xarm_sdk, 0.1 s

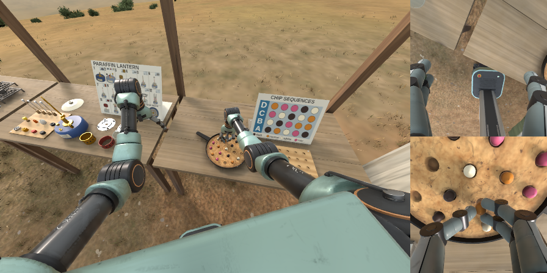R 618 -281 55, 0 0 -100, 41 91 0, 5, tips 0 -12 145, 12 12 147, -12 9 146. L 628 151 267, 0 0 -100, 0 -100 0, 126, tips 0 75 145, 12 -74 147, -12 -74 147. Base. Camera 129 -18 793, 59 -14 -79, -23 -97 0
right.set_servo_cartesian([617.7, -280.9, 55.2, 179.9, 0.1, 156.0])
right.set_gripper_position(33)
right.move_thumb(0.0, -11.6, 145.4)
right.move_index(11.5, 11.5, 146.9)
right.move_middle(-11.5, 9.3, 146.1)
left.set_servo_cartesian([628.4, 151.2, 266.9, -180.0, 0.1, 0.1])
left.set_gripper_position(850)
left.move_thumb(0.0, 75.1, 145.4)
left.move_index(11.5, -74.1, 146.5)
left.move_middle(-11.5, -74.1, 146.5)
base.move(0.0, 0.0, 0.0)

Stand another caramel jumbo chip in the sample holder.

right.set_servo_cartesian([601.6, -296.2, 72.9, 179.9, 0.0, 156.0])
right.set_gripper_position(0)
right.move_thumb(0.0, -3.0, 141.7)
right.move_index(11.5, 3.8, 144.0)
right.move_middle(-11.5, 3.1, 143.6)
left.set_servo_cartesian([628.4, 151.1, 266.9, -179.9, 0.1, 0.1])
base.move(0.2, 0.1, 0.0)
